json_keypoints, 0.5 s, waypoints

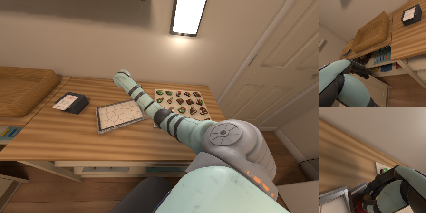R 607 -341 84, 0 0 -100, 19 -98 0, 7, tips 13 29 104, 21 48 105, 5 48 105. L 375 418 302, 0 0 -100, -100 0 0, 81, tips 13 10 103, 18 -89 104, 3 -90 105. Base. Head -42 42. Camera 126 -55 578, 46 -50 -73, -67 -74 9
{"right": {"points": [606.6, -341.8, 204.3, 604.1, -328.3, 84.3, 609.3, -354.6, 84.2], "thumb": [12.7, 28.5, 104.2], "index": [20.6, 47.8, 105.3], "middle": [4.9, 48.1, 104.7]}, "left": {"points": [375.4, 418.0, 421.9, 324.8, 418.0, 302.0, 425.4, 417.9, 301.8], "thumb": [12.7, 10.4, 103.3], "index": [17.8, -89.1, 104.3], "middle": [3.5, -89.5, 105.2]}, "base": [0.0, 0.0, 0.000], "head": [-0.737, 0.727]}

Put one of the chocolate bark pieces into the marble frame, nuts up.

{"right": {"points": [612.2, -308.3, 188.3, 610.9, -298.2, 68.3, 613.2, -318.9, 68.3], "thumb": [14.7, 38.5, 101.2], "index": [19.3, 42.6, 103.5], "middle": [4.8, 44.8, 103.4]}, "left": {"points": [374.9, 416.7, 422.4, 324.5, 416.8, 302.4, 425.1, 416.7, 302.3]}, "base": [0.3, 0.3, 0.001], "head": [-0.736, 0.727]}
